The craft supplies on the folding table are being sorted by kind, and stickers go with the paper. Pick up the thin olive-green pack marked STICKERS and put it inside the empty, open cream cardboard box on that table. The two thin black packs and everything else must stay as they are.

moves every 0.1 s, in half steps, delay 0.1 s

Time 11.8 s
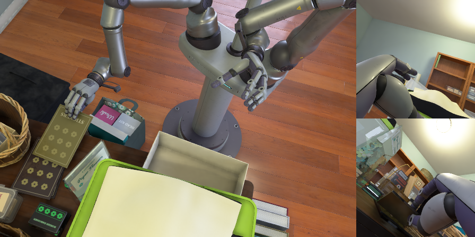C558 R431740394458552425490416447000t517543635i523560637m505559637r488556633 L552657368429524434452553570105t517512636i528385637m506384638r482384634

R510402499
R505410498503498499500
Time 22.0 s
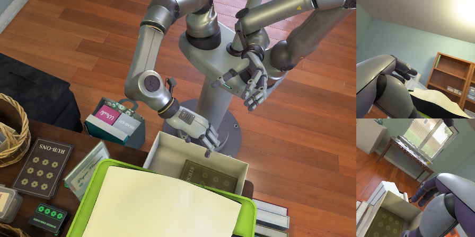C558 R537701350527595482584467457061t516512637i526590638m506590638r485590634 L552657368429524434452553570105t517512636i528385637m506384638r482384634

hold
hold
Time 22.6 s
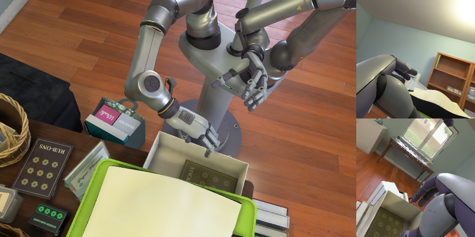C558 R537701350528594482584467458061t516512637i526590638m505590638r485590634 L552657368429524434452553570105t517512636i528385637m505384638r482384634

done
